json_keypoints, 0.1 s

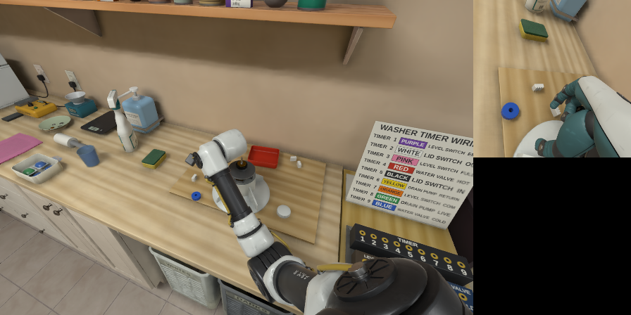R 541 -273 1013, 1 6 -100, 100 -8 1, 32, tips 15 14 124, 15 79 125, 6 44 74, -10 40 66, -22 39 59. Base. Head -35 40. Camera 64 -52 1537, 62 -44 -65, -57 -82 0
{"arm": {"points": [539.1, -279.9, 1132.9, 514.5, -270.7, 1012.9, 566.5, -275.0, 1013.3], "thumb": [15.1, 14.3, 124.5], "index": [15.4, 79.5, 125.3], "middle": [6.4, 43.6, 74.1], "ring": [-9.9, 39.9, 65.7], "little": [-21.7, 38.8, 59.4]}, "base": [0.0, 0.0, 0.000], "head": [-0.611, 0.697]}

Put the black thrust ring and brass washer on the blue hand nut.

{"arm": {"points": [519.3, -327.1, 1174.8, 494.8, -311.7, 1055.4, 547.1, -316.0, 1055.7], "index": [15.5, 79.2, 125.3], "middle": [5.7, 43.8, 74.1], "ring": [-9.9, 40.4, 65.8], "little": [-21.5, 38.8, 59.5]}, "base": [-0.2, 0.0, 0.000]}
